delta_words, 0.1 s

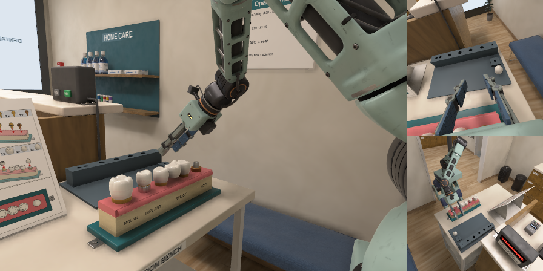R -91 191 749, -57 72 40, 58 1 81, 48. Camera 315, 1 20 98, 100 -4 0

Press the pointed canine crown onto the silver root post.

R right 5 down 11 away 42 tipaway 1 cw 9
